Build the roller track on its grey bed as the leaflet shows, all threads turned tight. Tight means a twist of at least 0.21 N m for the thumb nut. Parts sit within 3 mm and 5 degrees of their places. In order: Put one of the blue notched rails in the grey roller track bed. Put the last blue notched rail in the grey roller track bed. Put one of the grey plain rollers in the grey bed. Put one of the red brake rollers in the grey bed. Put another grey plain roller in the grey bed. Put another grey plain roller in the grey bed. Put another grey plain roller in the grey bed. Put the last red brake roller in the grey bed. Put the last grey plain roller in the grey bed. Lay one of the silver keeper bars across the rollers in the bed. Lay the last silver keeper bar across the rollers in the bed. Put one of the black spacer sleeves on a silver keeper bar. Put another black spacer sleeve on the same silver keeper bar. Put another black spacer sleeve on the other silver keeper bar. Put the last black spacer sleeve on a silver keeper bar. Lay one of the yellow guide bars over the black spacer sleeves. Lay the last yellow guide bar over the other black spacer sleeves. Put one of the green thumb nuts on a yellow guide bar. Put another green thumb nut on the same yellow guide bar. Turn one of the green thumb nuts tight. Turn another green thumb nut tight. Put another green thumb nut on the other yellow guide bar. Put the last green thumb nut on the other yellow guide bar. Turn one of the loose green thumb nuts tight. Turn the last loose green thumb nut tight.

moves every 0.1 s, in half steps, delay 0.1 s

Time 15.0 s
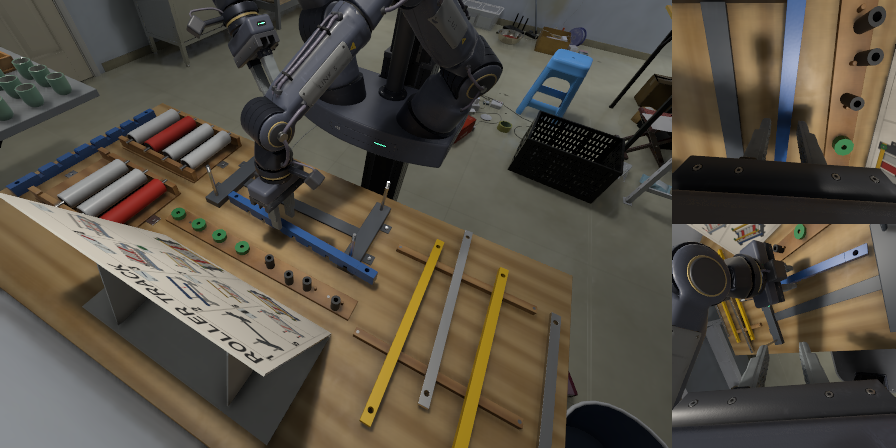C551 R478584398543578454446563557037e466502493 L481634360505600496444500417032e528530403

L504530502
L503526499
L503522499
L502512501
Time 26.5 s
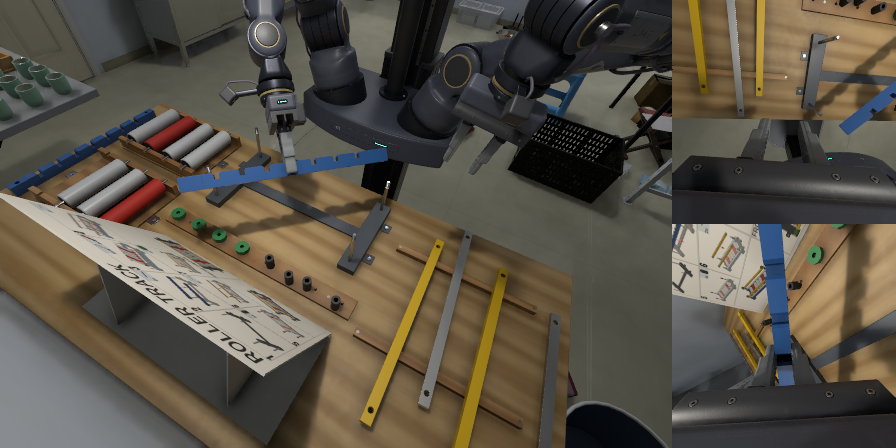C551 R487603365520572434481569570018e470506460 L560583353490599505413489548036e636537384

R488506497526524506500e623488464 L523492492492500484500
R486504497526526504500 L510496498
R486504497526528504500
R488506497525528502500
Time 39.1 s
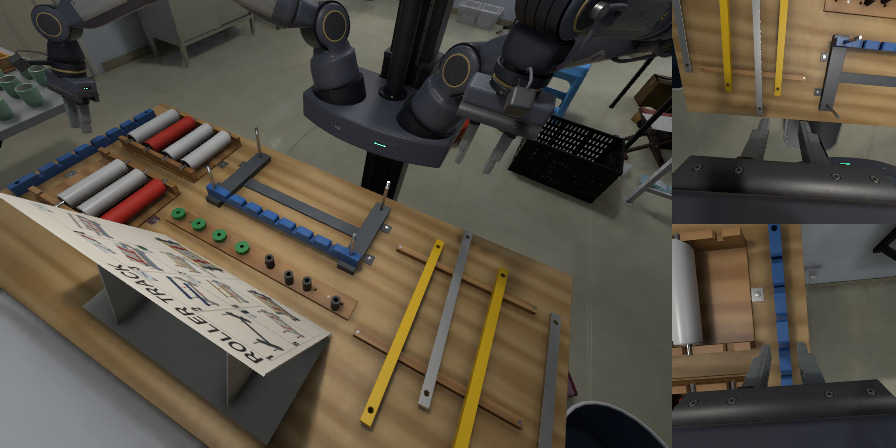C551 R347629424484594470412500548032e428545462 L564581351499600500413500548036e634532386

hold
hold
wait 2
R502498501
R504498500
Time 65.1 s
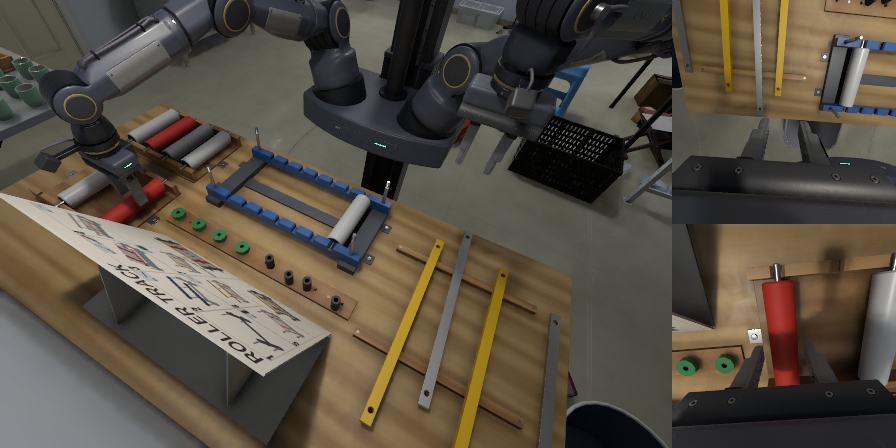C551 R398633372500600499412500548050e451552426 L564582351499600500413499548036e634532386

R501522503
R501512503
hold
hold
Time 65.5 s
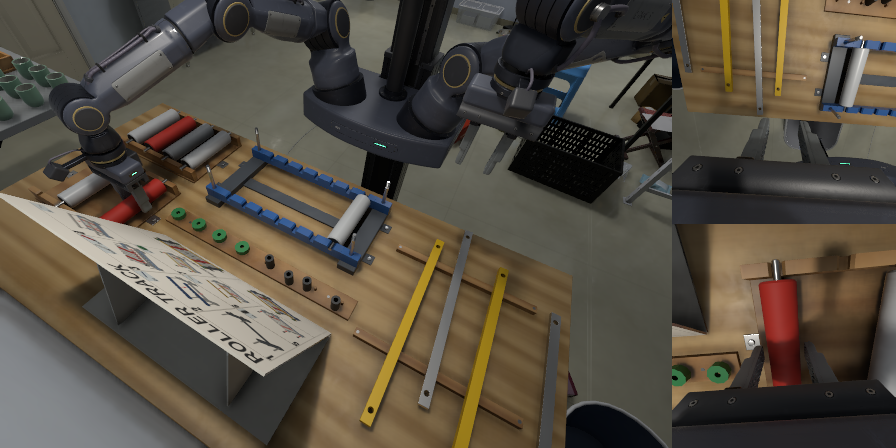C551 R398638372499600499412500548050e451554425 L564582351499600500413499548036e634532386

hold
R499498502500500500460
R499498502500500500460
R501498503500500500460
R501498503500500500460
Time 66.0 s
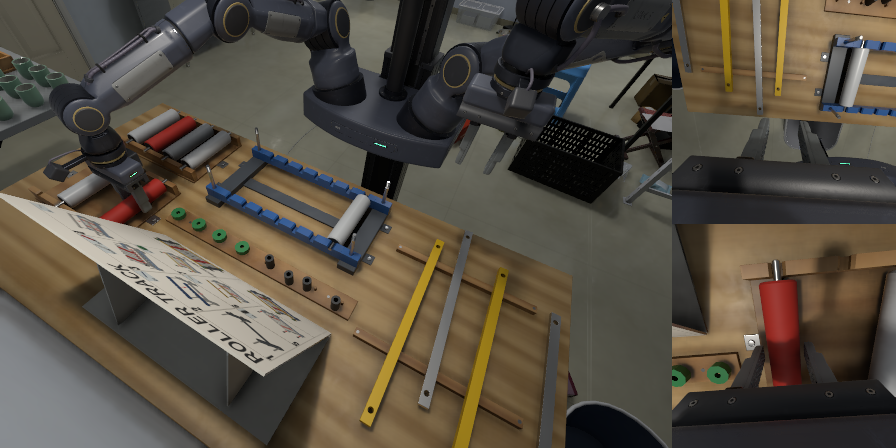C551 R398638372499600499412500548041e451554425 L564582351499600500413500548036e634532386

R501498503500500500490
R501498503500500500490
R501498503500500500490
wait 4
R506470502
R516442504499500497500
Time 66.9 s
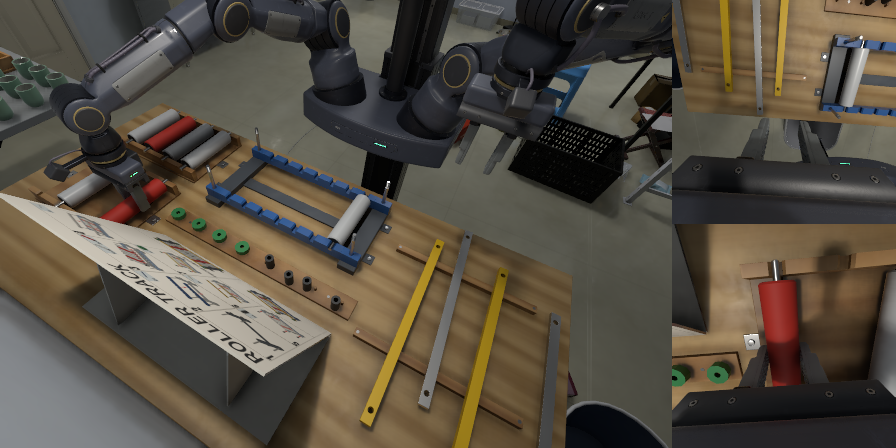C551 R398638372499600499412500548037e451554425 L564582351499600500413500548036e634532386

R543424507496500494500
R571426512496500490500
R588430512494500489500
R596434514493500486500e546416530
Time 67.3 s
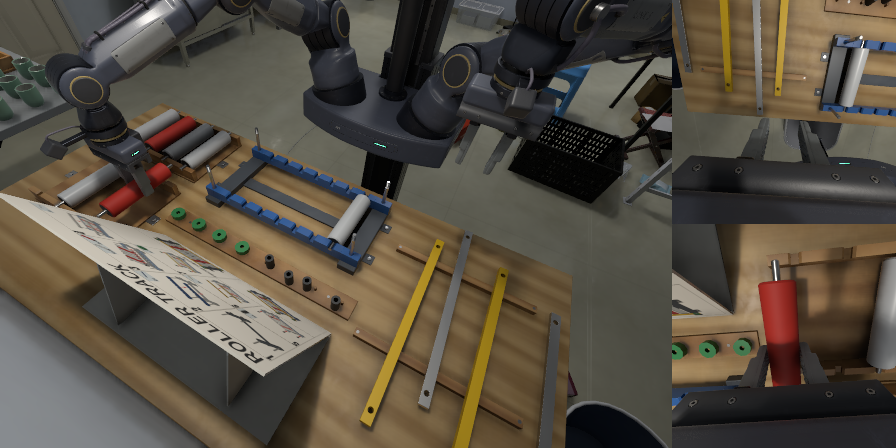C551 R406625373503600497413504548037e455540429 L564582351499600500413500548036e634532386

R601440513493500486500
R602448510493500484500
R608458506493500484500
R610466502493500484500
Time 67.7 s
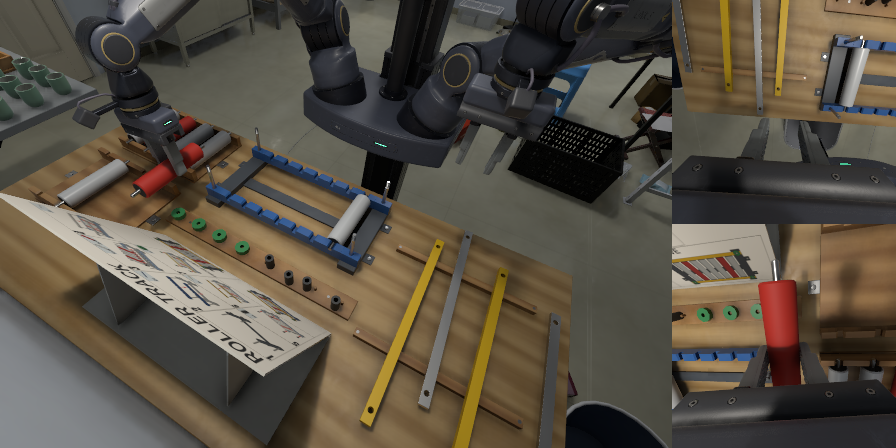C551 R428612375513599491414516548037e465523437 L564582351500600500413500548036e634532386

R613478499492500484500
R616490496492500484500
R613502495492500484500
R613510493492500484500
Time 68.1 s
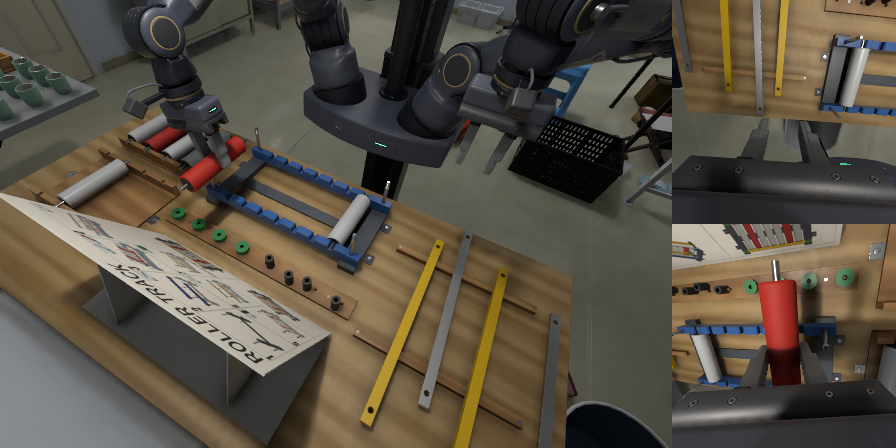C551 R452608374524596486416528547037e472514443 L564582351499600500413500548036e634532386

R615516493490500483500e521492502
R613520495490500483500
R610522496492498484500
R607526497492498484500
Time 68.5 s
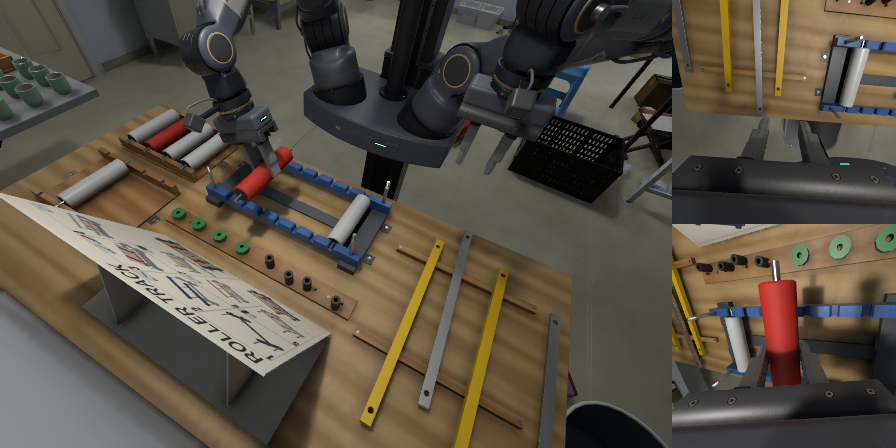C551 R477612372536591479421542544037e476512445 L564582351499600500413499548036e634532386

R609532497492500484500
R601534501492500484500
R590536502493500486500
R566538503494500489500
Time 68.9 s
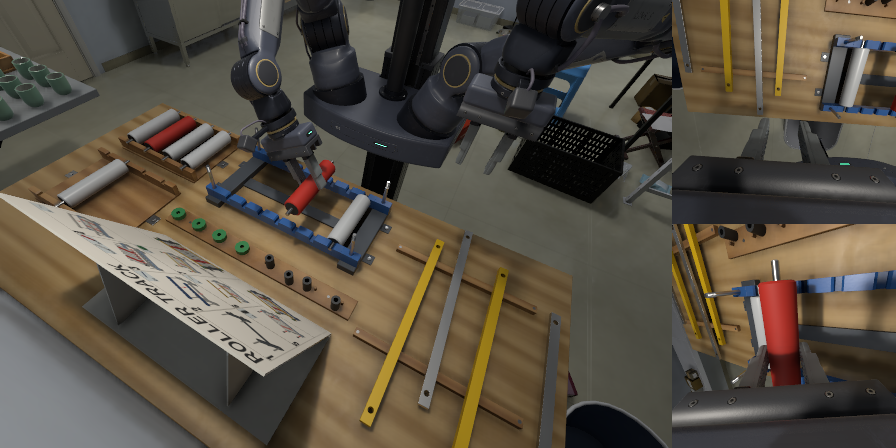C551 R501619371547585474426553541037e477513442 L564582351499600500413499548036e634532386

R538538503
R510532502
R501518503
hold
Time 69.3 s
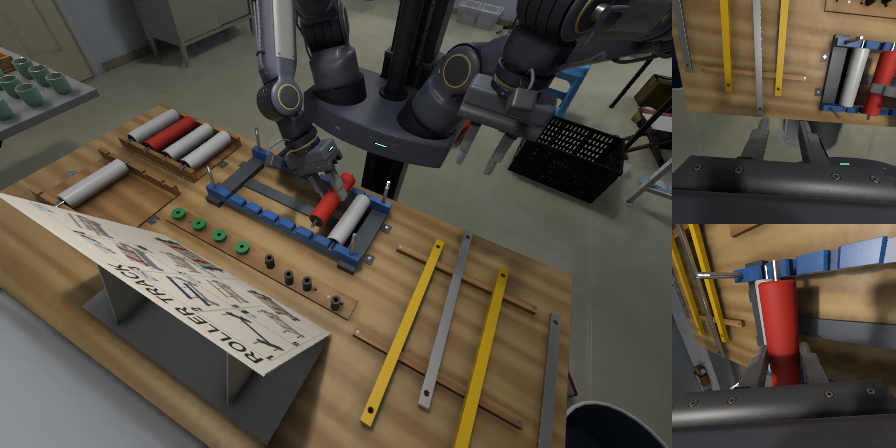C551 R510627371551582472429558539037e475518437 L564582351499600500413499548036e634532386

hold
hold
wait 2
R497498503
hold
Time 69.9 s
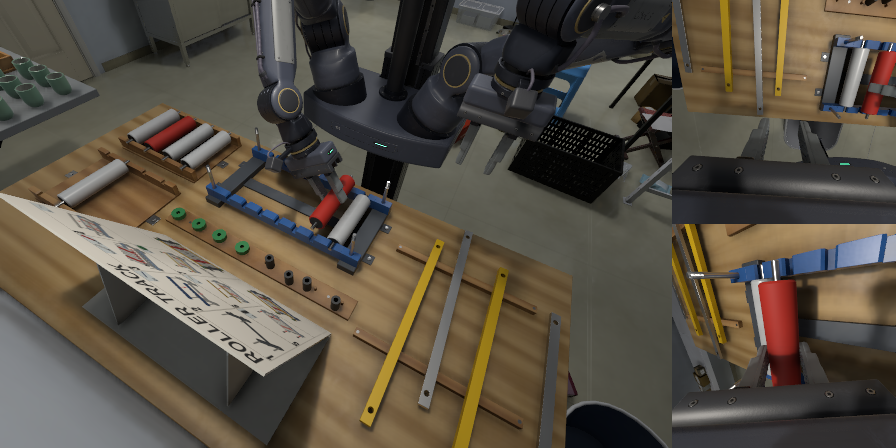C551 R510628371551582472429558539037e475518436 L564582351499600500413499548036e634532386

hold
R499496502
hold
R499500502
R499520497498500499500
R500538494498502499500
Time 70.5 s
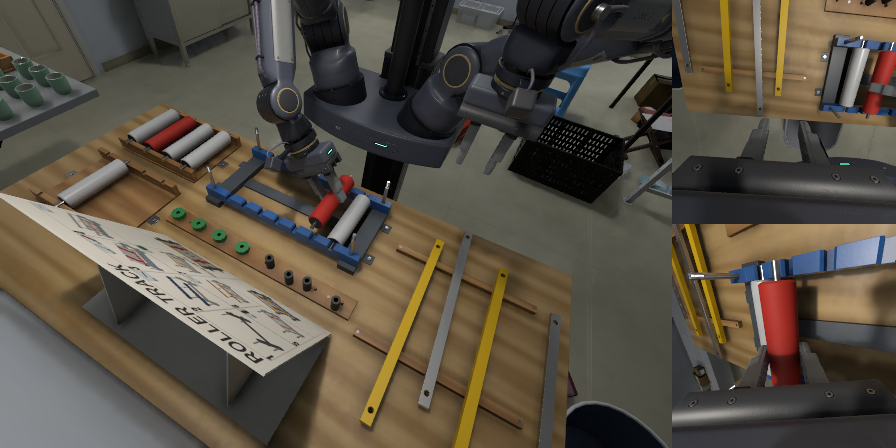C551 R510628371551582472429558539037e475519436 L564582351499600500413499548036e634532386

R500538496498502499500
R502528501
R501512503
hold
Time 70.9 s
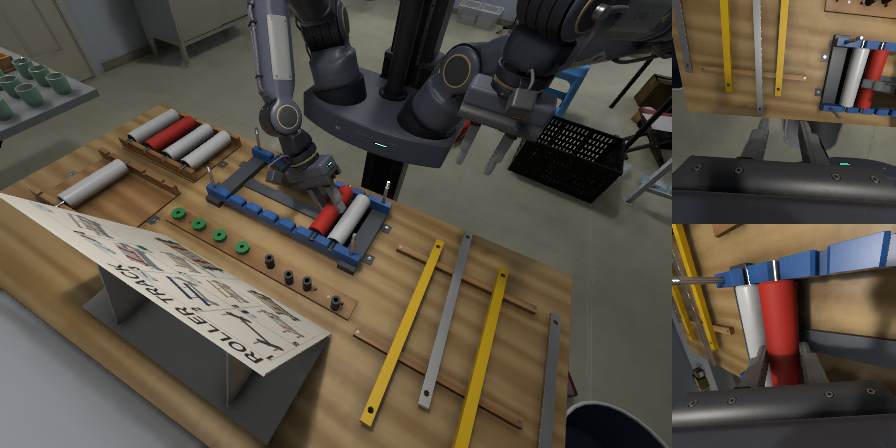C551 R510635370551581471429559539037e472524432 L564582351499600500413499548036e634532386

R499498502
hold
R499500502500500500510
hold
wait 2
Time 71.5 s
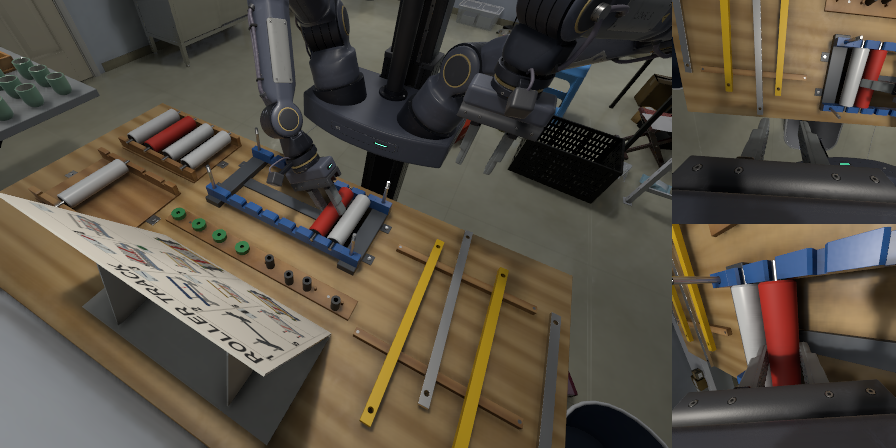C551 R510636370550581471429558539042e471525432 L564582351499600500413499548036e634532386

hold
hold
R485476509e507482514
R465456516499500502500
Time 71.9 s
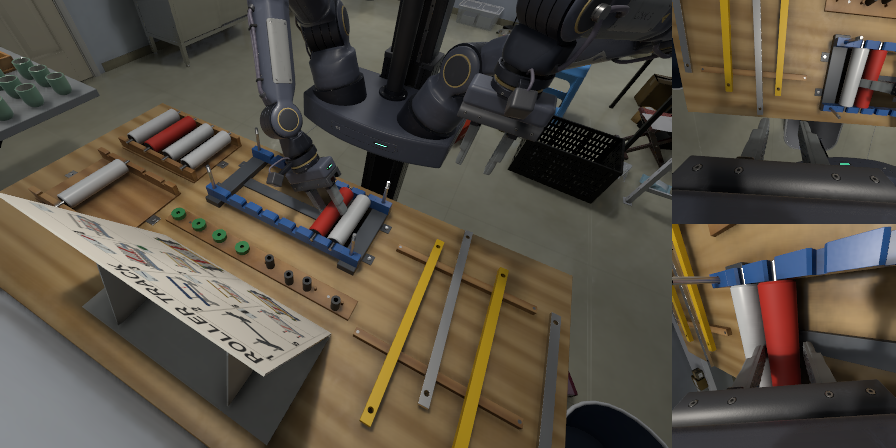C551 R510636370551581471429558540047e471525431 L564582351499600500413499548036e634532386

R442446519500500504503
R419446518502500505503
R405448515503502508503
R397452514502502510500
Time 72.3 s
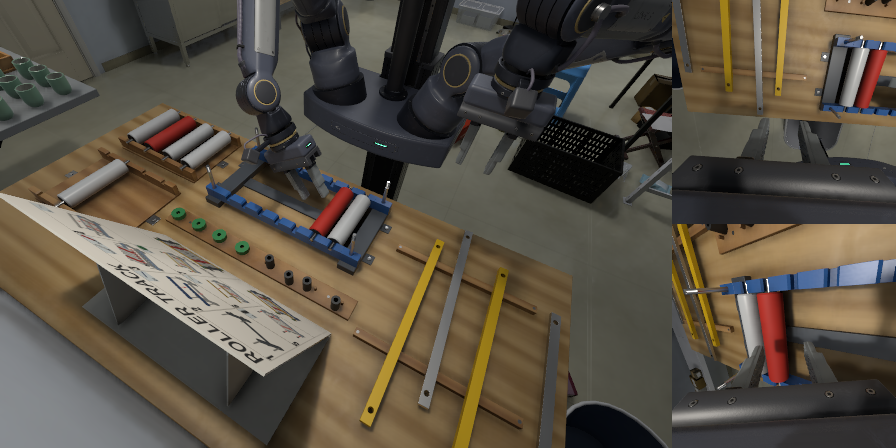C551 R496625373548583471427556540050e472517440 L564582351499600500413499548036e634532386

R397456514502502512500
R394458515502502512500
R394462515504500512500
R393466514504502512500
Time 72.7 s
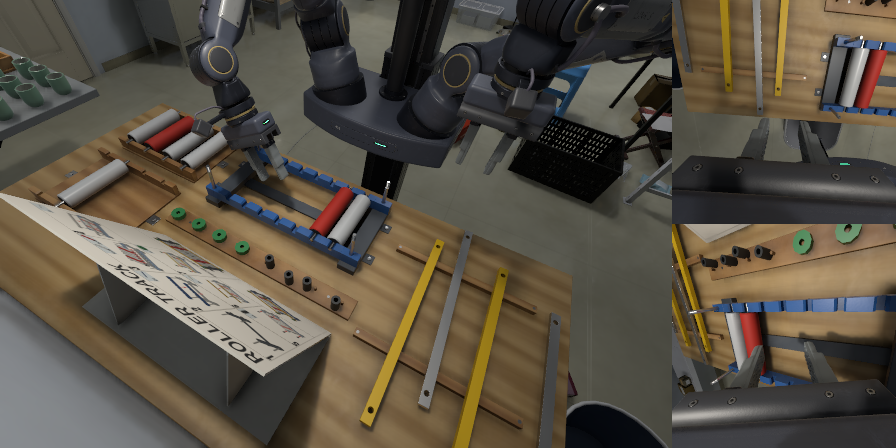C551 R474616376541587472424549542050e469513448 L564582351499600500413499548036e634532386

R388472514504502512500
R390478515503502514500e487508499
R388486514503502514500e486512492
R391494513503502514500
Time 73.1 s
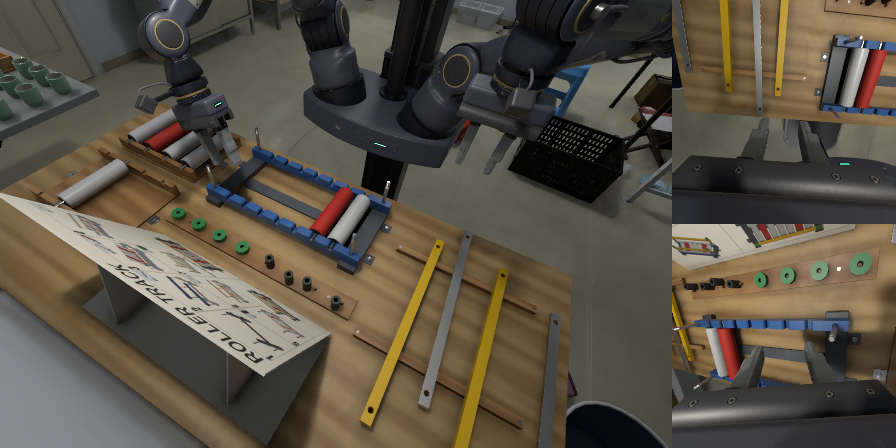C551 R450610379531591474420540544050e466513450 L564582351499600500413499548036e634532386

R389506513504502517500
R386516514503502519500
R388522514503502519500
R388524514503502519500
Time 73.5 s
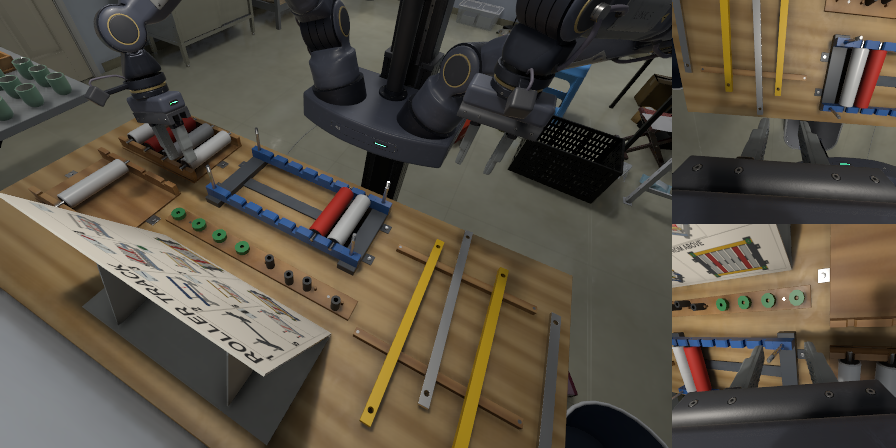C551 R425612382520595476416529546050e461517447 L564582351499600500413499548036e634532386

R391524511503500519500
R387524512503500519500
R389524513503502519500
R390522515503502519500
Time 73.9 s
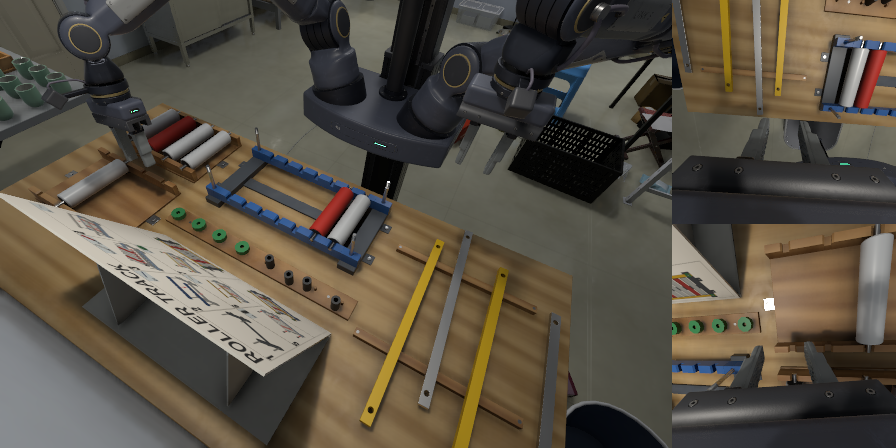C551 R401618384507598479413516547050e453527443 L564582351499600500413499548036e634532386

R391520513504500517500
R391520513502500516500
R407520511500500515500
R426520511502500512500
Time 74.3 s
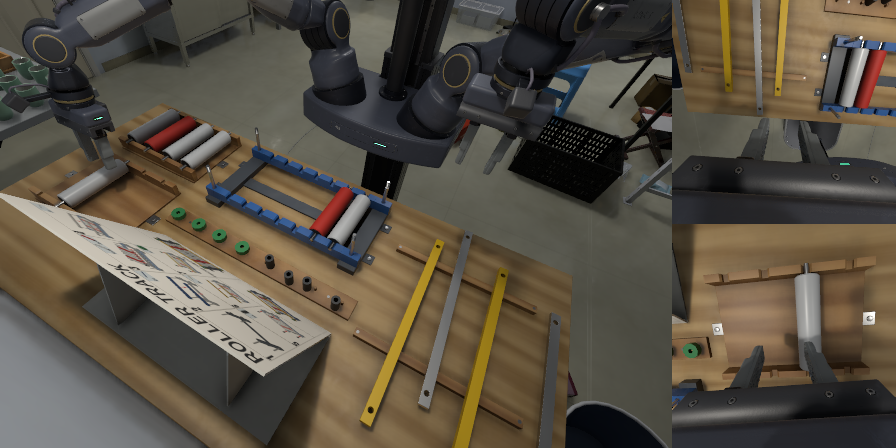C551 R377622387495598482412505548050e443540441 L564582351499600500413499548036e634532386

R457526504501500507500
R486530503
R499520502
R502506501
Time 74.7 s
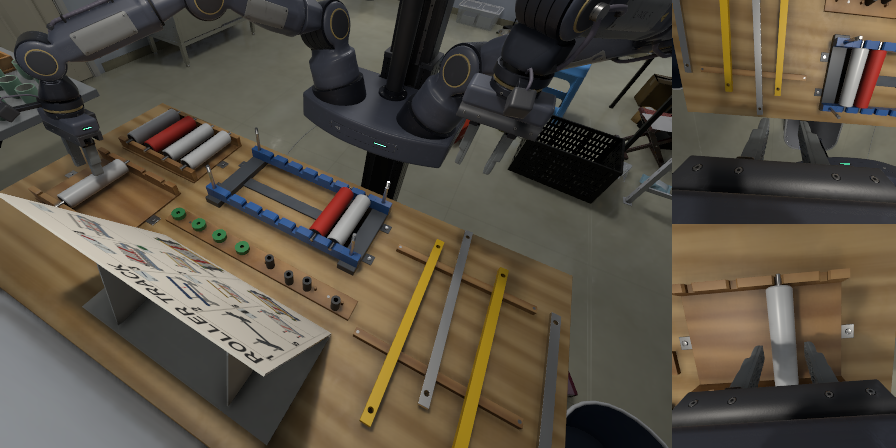C551 R369628388491598483412501548050e438550440 L564582351499600500413500548036e634532386

hold
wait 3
R504498502
hold
hold
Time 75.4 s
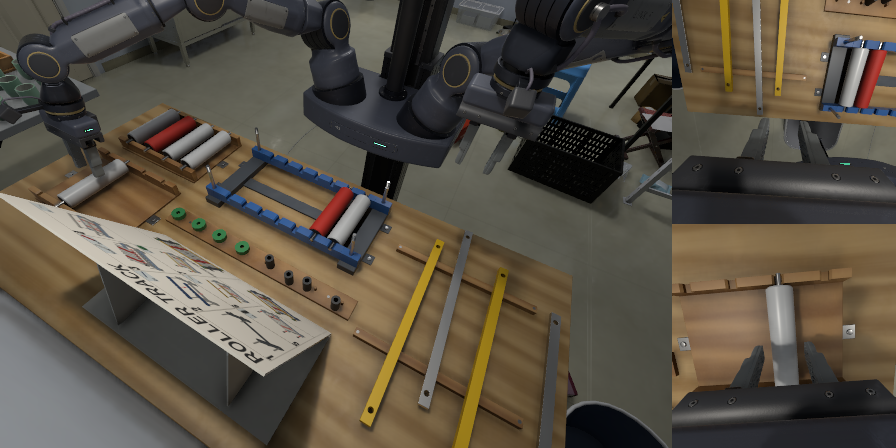C551 R370629388491598482412501548050e438550440 L564582351499600500413500548036e634532386

hold
R501514503
R501528503
R501532503
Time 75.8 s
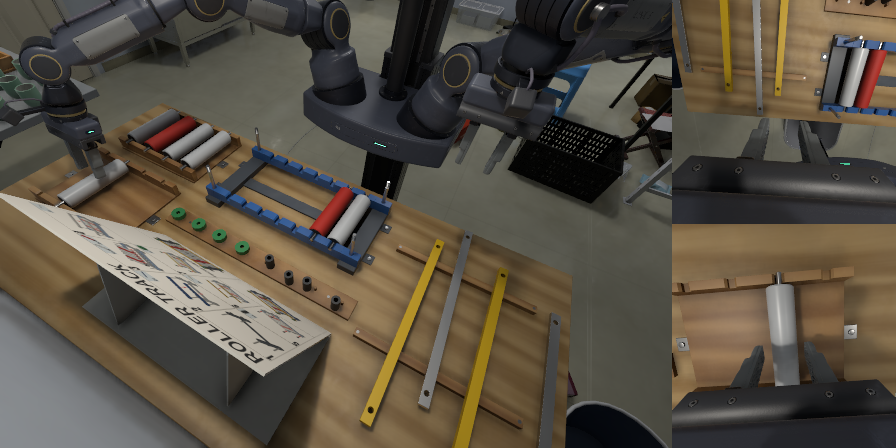C551 R370631388491598483412501548050e438550440 L564582351499600500413500548036e634532386

R501528503499502502500
R501524503
R502522501
hold
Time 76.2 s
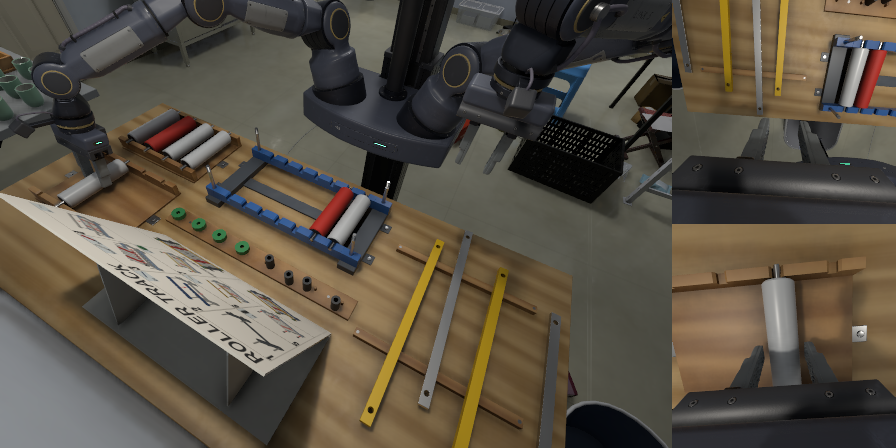C551 R370637388490598482413500549050e437553439 L564582351499600500413500548036e634532386

R501504503
hold
hold
R502496501500500500460
R502496501500500500460
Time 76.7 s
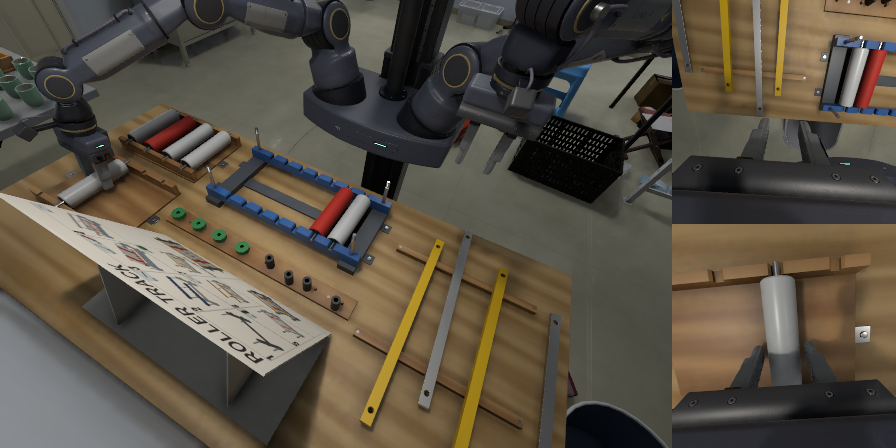C551 R370638388490598482413500549050e437554439 L564582351499600500413500548036e634532386

R499498502500500500460
hold
R501500503500500500463
hold
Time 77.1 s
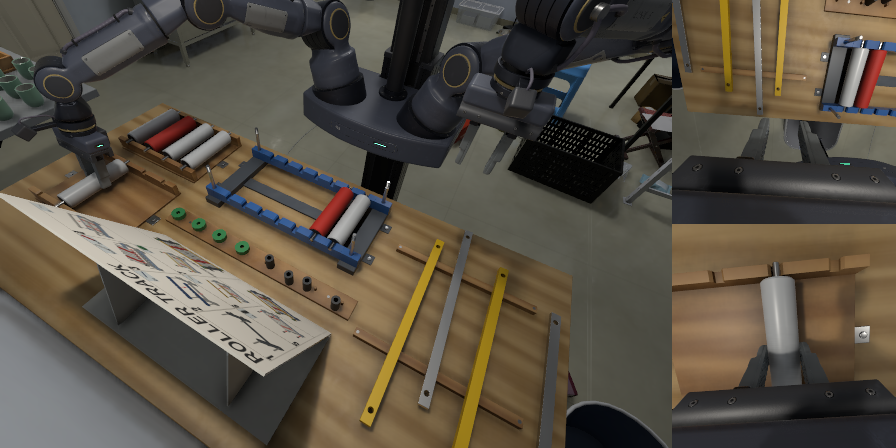C551 R370638388490598483413500549037e437554439 L564582351499600500413500548036e634532386

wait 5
R506474502e509488495
R514450502
R544438499497500497500
R574444498496500494500
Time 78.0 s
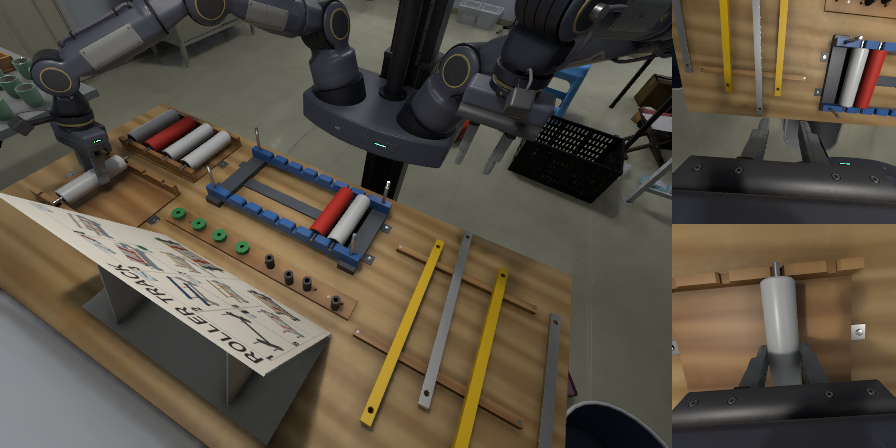C551 R371633388490598483413500549037e439550438 L564582351500600500413500548036e634532386

R592450497496500494500
R598452499497500492500
R600454498496500490500
R603456497496498490500
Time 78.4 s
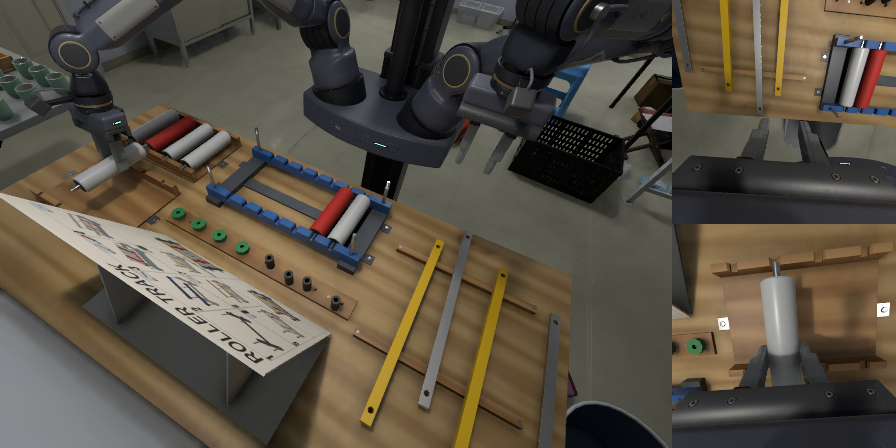C551 R389623387495598480413505549037e449532441 L564582351500600500413500548036e634532386

R603460497495498491500
R601464496495500491500
R601468496496500490500e545456521
R604472495496500490500
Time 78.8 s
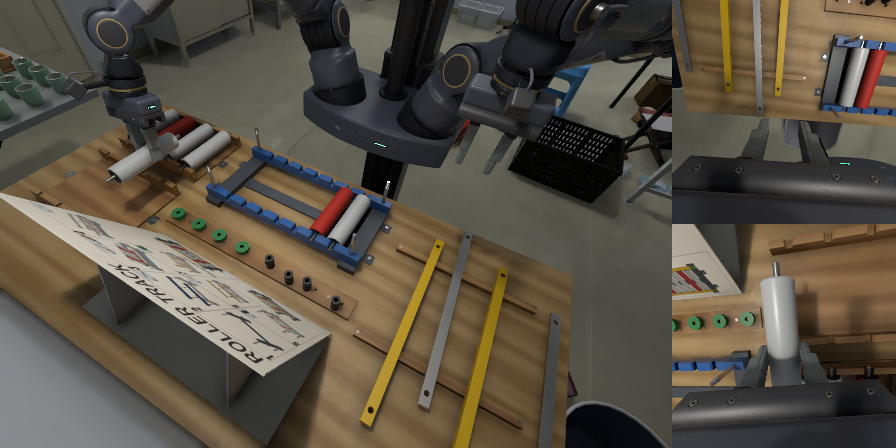C551 R411614386501597476413513548037e459518448 L564582351500600500413500548036e634532386

R606478494494500489500
R607484492495500487500
R609496489493500486500
R609508487491500485500
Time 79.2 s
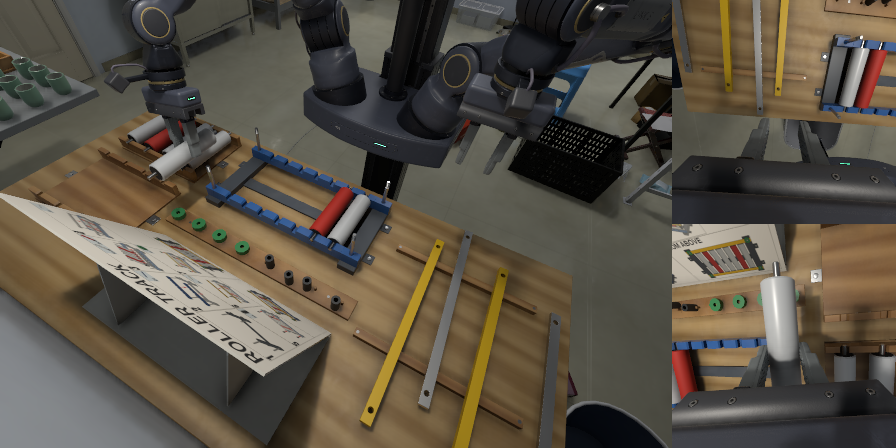C551 R434610384509596472415522547037e468510453 L564582351500600500413500548036e634532386

R607518488491500485500
R605522487492500484500
R604522489492500484500
R607522488490498483500
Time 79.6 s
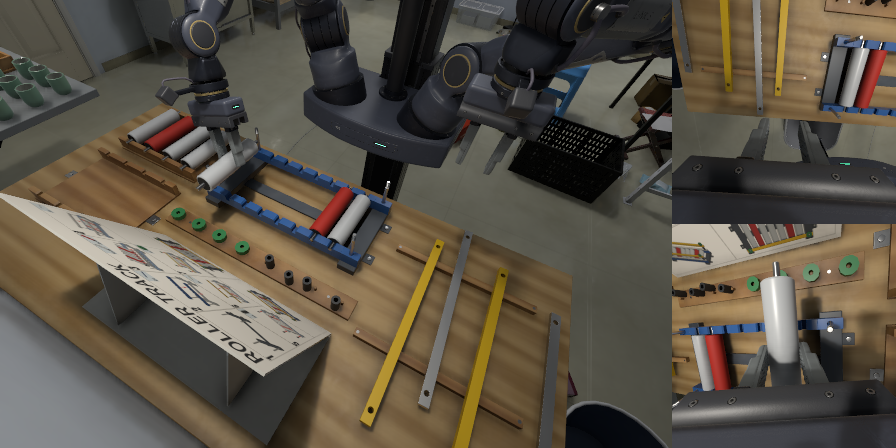C551 R457614381519592466418534546037e471508454 L564582351499600500413499548036e634532386

R606520490490498483500e501504487
R603520491492500484500
R607518492491500481500
R603518493490500483500
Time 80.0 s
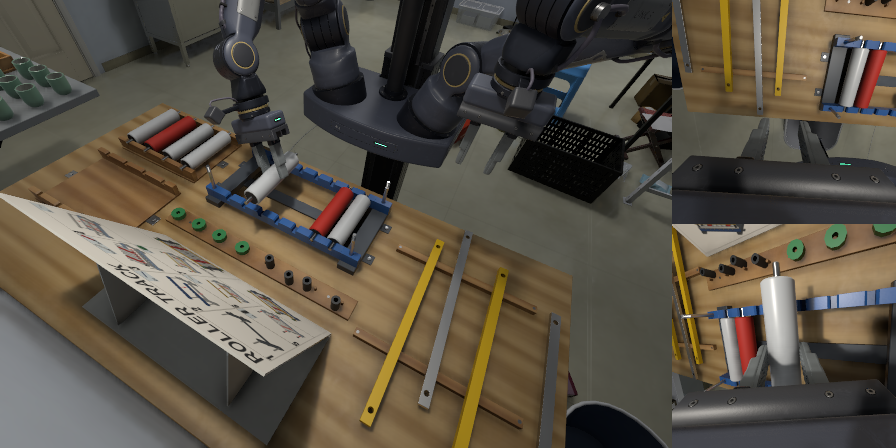C551 R480619378531587461423547543037e471509452 L564582351499600500413499548036e634532386

R582518495493500486500
R562522497494500489500
R530526500
R508528501
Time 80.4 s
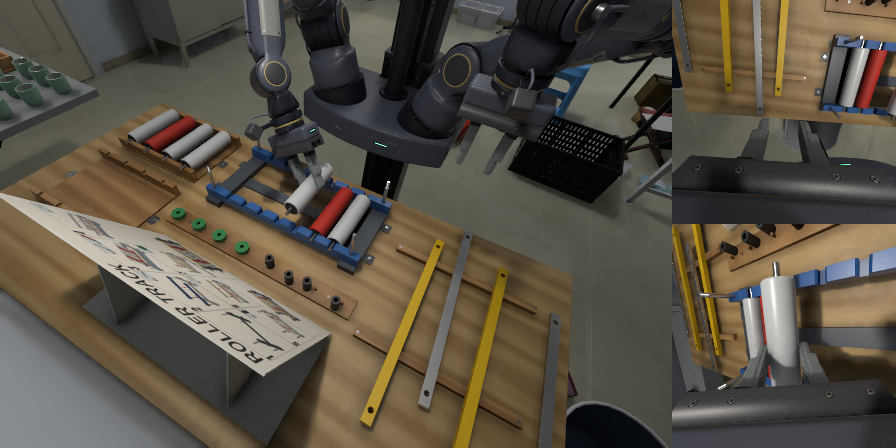C551 R499623376539581456428557540037e467513448 L564582351499600500413499548036e634532386

R501516503
R499504502
hold
hold
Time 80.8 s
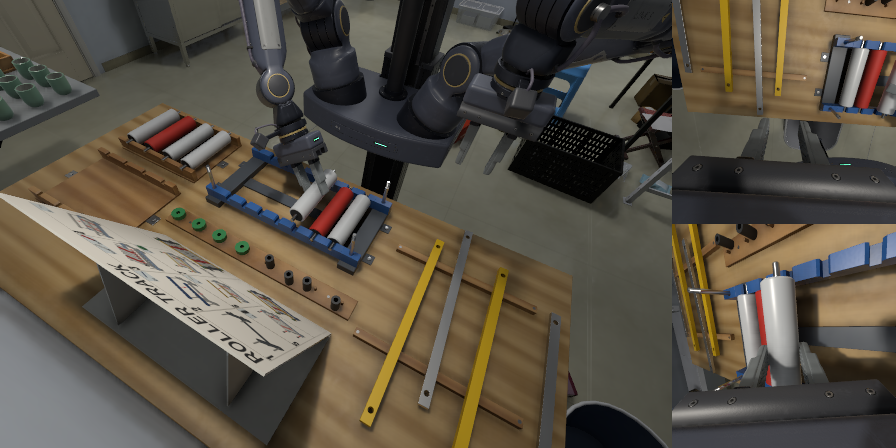C551 R500628376540580455429558540037e463517446 L564582351499600500413499548036e634532386

hold
hold
R497498503
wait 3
R501520503498500499500
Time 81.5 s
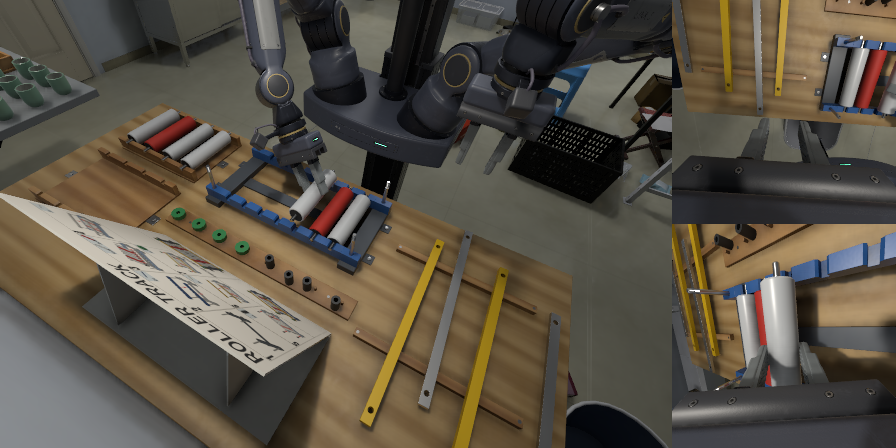C551 R500628376540580455429558540037e463517446 L564582351499600500413499548036e634532386

R504538502
R504540502
R502528501
R502514501
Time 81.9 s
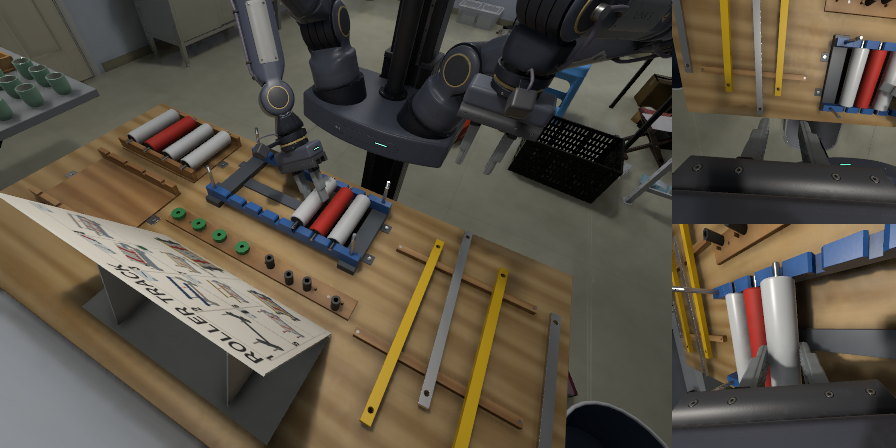C551 R500634376540580455429558539037e457523443 L564582351499600500413499548036e634532386

hold
hold
R499498502500500500510
hold
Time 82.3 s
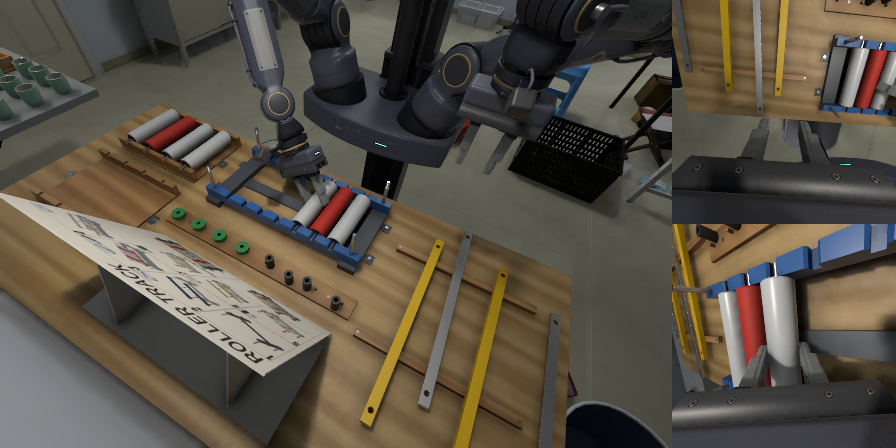C551 R501636376540580455429558539037e455525442 L564582351499600500413499548036e634532386

hold
hold
hold
hold
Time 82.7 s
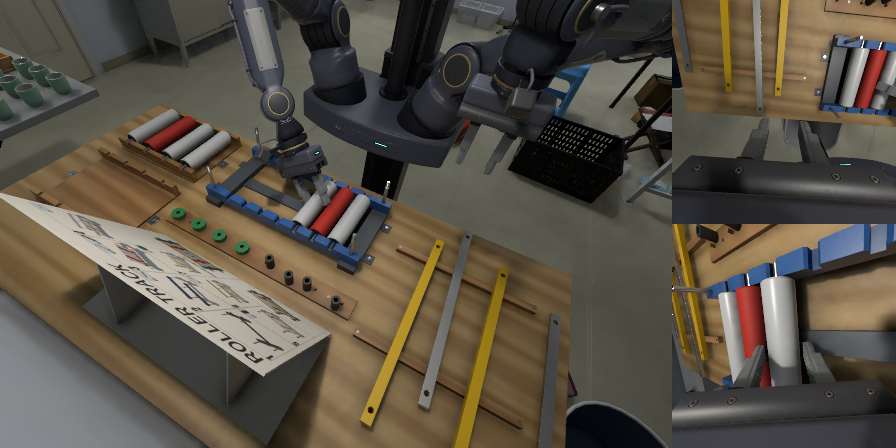C551 R500636376540580455429558539047e456525442 L564582351499600500413499548036e634532386

hold
hold
R490482513
R474462526500500500503
R454454539501500503503
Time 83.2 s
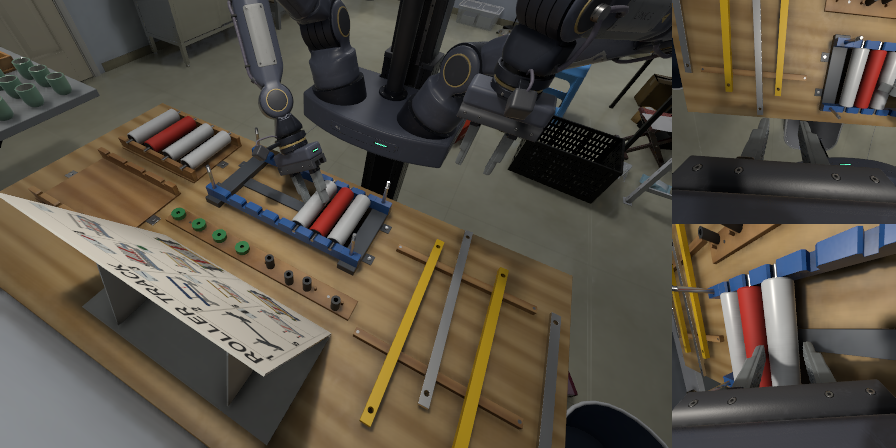C551 R499633377540580455429558539047e456524443 L564582351499600500413499548036e634532386

R435456547505498504503
R426462549508498508503
R416464552508498508500
R416468552510498508500
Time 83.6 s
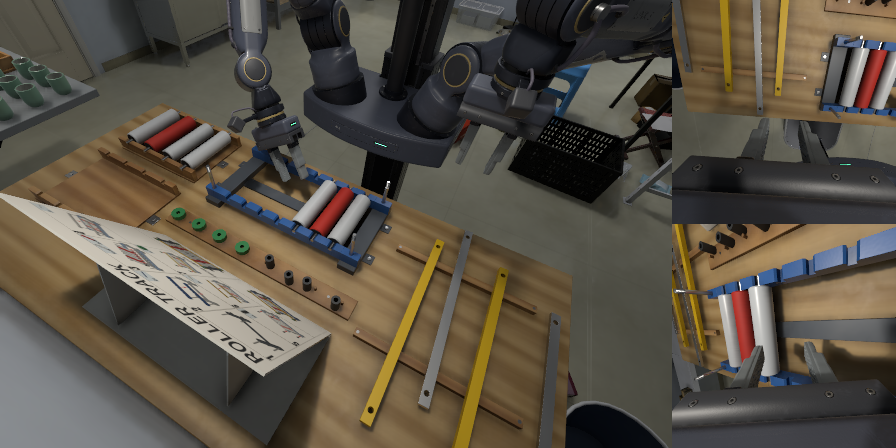C551 R485625387537583458426554541050e461513455 L564582351499600500413499548036e634532386

R411470554509498510500e520474541
R411472554511498511500
R412476555511498511500
R411480554513496512500
